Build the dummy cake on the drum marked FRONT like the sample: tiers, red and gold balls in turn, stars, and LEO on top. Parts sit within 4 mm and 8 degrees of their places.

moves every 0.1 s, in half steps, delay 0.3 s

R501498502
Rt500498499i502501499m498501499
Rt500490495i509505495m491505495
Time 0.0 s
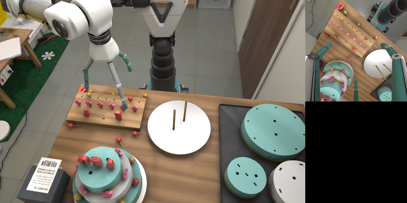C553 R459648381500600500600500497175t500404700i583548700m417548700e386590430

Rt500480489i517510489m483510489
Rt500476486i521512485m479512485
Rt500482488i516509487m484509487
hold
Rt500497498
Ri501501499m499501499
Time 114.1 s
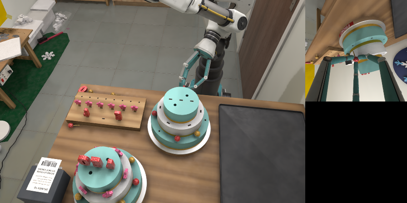C553 R522673398448556435526438426014t500486698i511506699m488506698e494577419

hold
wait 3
Rm509496497
hold
hold
hold
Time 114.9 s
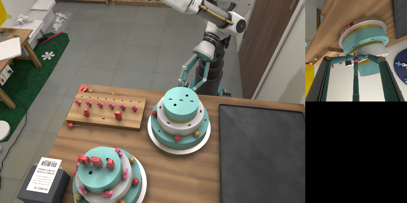C553 R521674397449556435526438426014t500486698i511506699m488506698e495576419

R506502502e508496500
R508504504e518490500
R508506504e528484502
R506506504e528482504
R504506502e522484504
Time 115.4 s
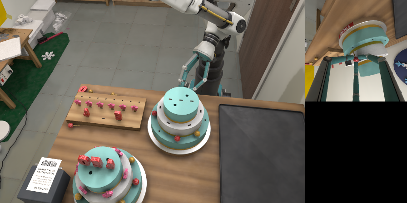C553 R521674397449556435526438426014t500486698i511506699m488507698e496576419

R504506502e522480506
R502506500e520482506
R502504498e518480508
R502502498
R500502496
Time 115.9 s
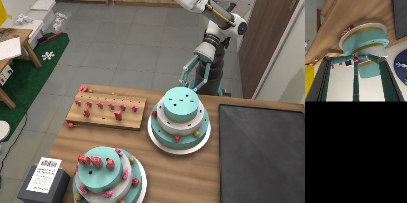C553 R522676398448556435526438426014t500486698i511506699m488506698e502572419

R498500498
R496500500
R498498504
R500500506
R502502504t500505499m509495496
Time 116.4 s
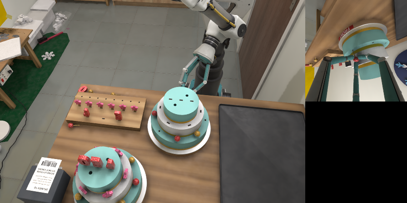C553 R522677397448556435526438426014t500486698i511506699m488506698e504570420

R504504502500500498500
R504506500
R502506500502500496500
R500506500
R500508500502500496500
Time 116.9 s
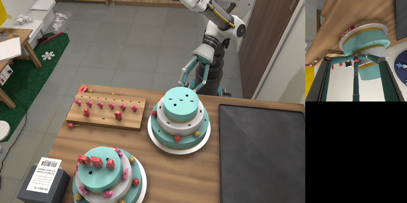C553 R521677397449557435526438426013t500486698i511506699m489506698e504570420

R500508500m509493497
R502498502500500500500
R502496502500500500500t500503499i492494497m509492497
hold
Rt500504499i492495497
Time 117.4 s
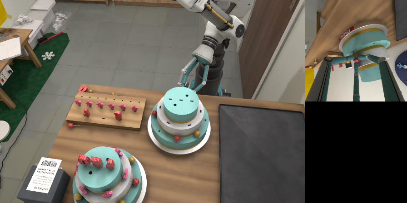C553 R521678397450558436524438425013t500488698i511506698m488508698e502571420

Rt500505498i492496497m509494497
hold
Rt500504498i493497497m507495497
R502500502502500498500t500503499i495498498m506496498
R502504502t500502500i496498499m505497499
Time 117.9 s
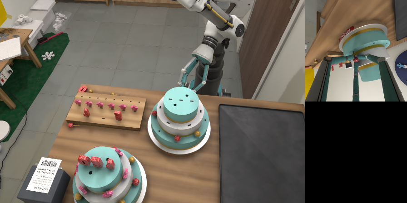C553 R521678397450558436524438425013t500487698i511505698m488506698e502570421

R502506502t500501500i497499499m504497499
R502508502500500500500i498499499
R502510500m504496498
R502498500i498498499m504497499
Rm503499499
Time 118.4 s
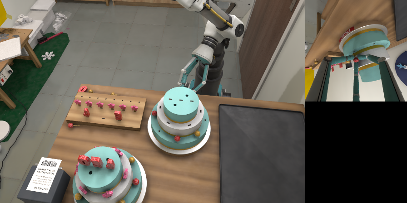C553 R521678397451559436524438425014t500487698i511506698m487508699e501570421

Rt500501500i498499500m502500500
Rt500502500i498499500
hold
Ri498499500m501499500
Rt500501500m501499500
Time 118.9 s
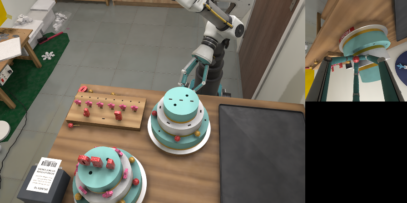C553 R521679397450559436524438425008t500488698i508504698m491505697e501571421

Rt500501500m501499500
Rt500501502i502501502m499500502
Rt500498501i501501501m498501501
Rt500501500i497498500m502499500
Rt500497500i504502501m497502501
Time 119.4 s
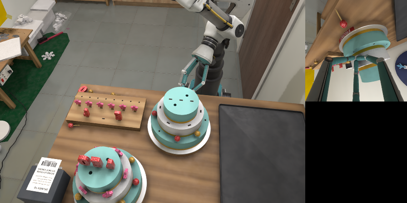C553 R521679397450559436524438425004t500490698i506504698m493504698e501571421

Rt500492501i509506501m492505501
Rt500490501i512507501m489506501
hold
Rm497502500
hold
hold
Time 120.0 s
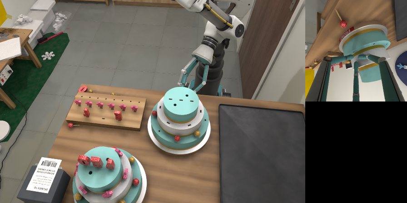C553 R521679397450559436524438425022t500482700i514508700m485508699e501571421

hold
hold
R506494506
R508490510
R516480520498506494500
R524470528494514484500
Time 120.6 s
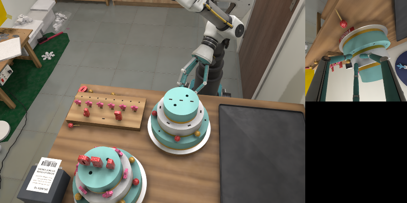C553 R521679397450559436524438425028t500479700i518510700m482510699e501571421

R524468526484532462500
R518470518476550444500
R510476510472566430500
R504480504471574426500
R504482502471578426500
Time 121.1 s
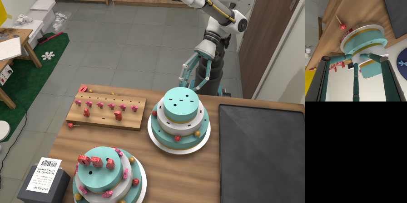C553 R524676400451560437517436425028t500479700i518510700m482510699e501569422

R504482502473580428500e414522531
R504482502474582432500
R504480500474586434500
R504482500476588438500
R504482500478592440500
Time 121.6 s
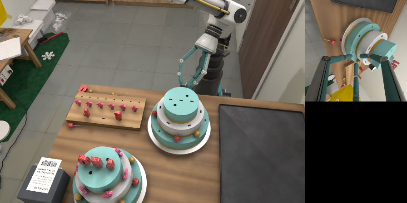C553 R525672403456573448445432451028t500479700i518510700m482510699e483573427

R504482500480594442500e448522528
R504482500480596446500
R504482500482598450500
R504482500484598452500
R504482498486600456500
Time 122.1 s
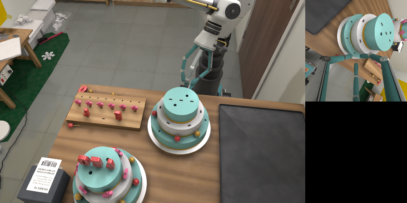C553 R526669403463584461407464510028t500479700i518510700m482510699e470578432

R504482500488602458500e468514522
R504482500490604462500e472510520
R504482500492606464500e476508520
R504484500494608468500e478510516
R504484500496608472500e482504516
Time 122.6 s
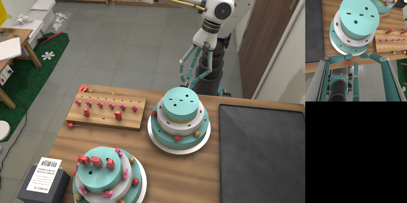C553 R527666404471592475431498572028t500479700i518510700m482510699e463581436

R504484500498610476500
R504484500500610478500
R506484500502610482500
R506486500502610486500
R506486500506612490500e498496506
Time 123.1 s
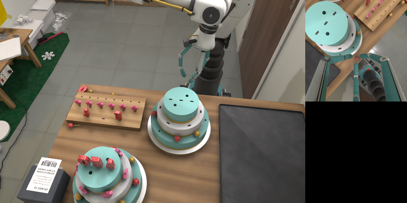C553 R528664405479597489493510599028t500479700i518510700m482510699e459582439

R506486502508612494500e494492510
R506486502510612496500e498492508
R508488504512612500500e498494506
R508490504514610504500e502494502
R510490504516610506500e502494502
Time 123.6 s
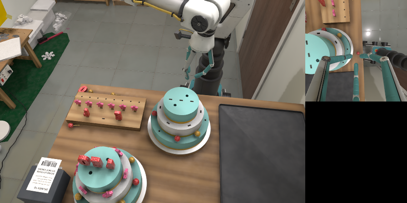C553 R529661406488599506572504569028t500479700i518510700m482510699e458581440

R510490504518610510500e504490502
R510492504518610514500
R512494508520606516500
R516496510522598518500
R514496510516572514500
